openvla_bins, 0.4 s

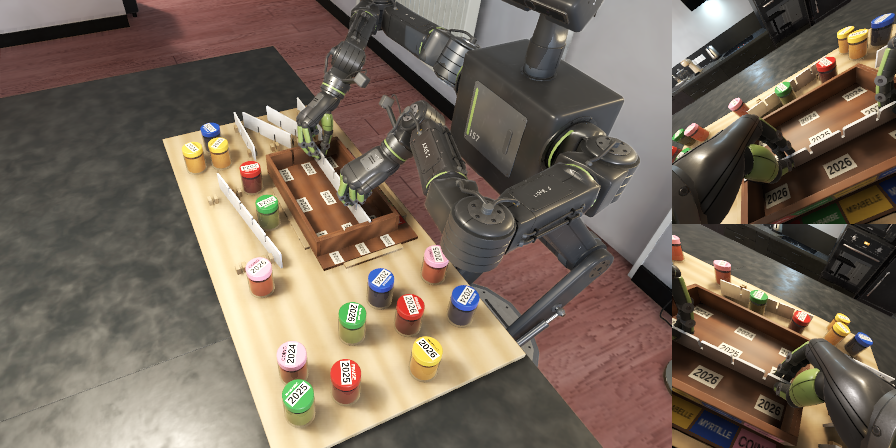R -40 -170 1167, 10 87 48, -90 29 -32, 0, tips 15 39 124, 24 54 125, 6 54 125, -10 43 56, -22 42 51. L 36 -58 1043, -14 60 78, 90 -25 35, 0, tips 15 -39 125, 24 -53 126, 6 -54 125, -10 -43 56, -22 -42 50. Base. Camera 759, 0 -71 -70

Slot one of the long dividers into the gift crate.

128 129 129 128 128 128 0 128 128 128 128 128 128 128 128 128 128 128 128 128 128 128 129 128 129 128 128 128 0 128 128 128 128 128 128 128 128 128 128 128 128 128 128 128 128 128 128
